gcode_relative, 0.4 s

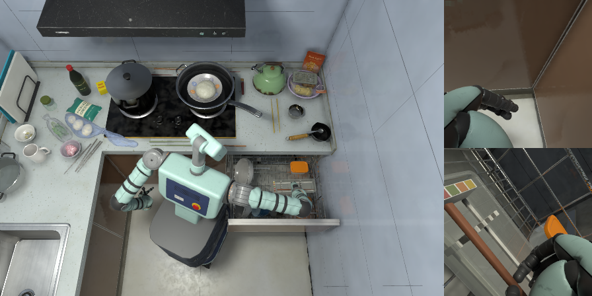R 434 -493 510, 4 -11 -99, 90 43 -1, 0, tips 15 30 90, 16 48 92, 6 37 57. L 34 389 436, 79 8 -61, 48 -70 53, 81, tips 13 10 103, 18 -89 104, 3 -89 105. Base. Camera -290 -319 2390, 38 18 -91, 43 -90 0

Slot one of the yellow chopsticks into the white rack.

T1 G91 G1 X0.0 Y0.0 Z0.0 A0.0 B0.0 C0.0 S5.0
T1 M100 (thumb) -0.1 -1.2 0.1
T1 M100 (index) 0.0 2.9 0.0
T1 M100 (middle) 0.0 0.1 4.3
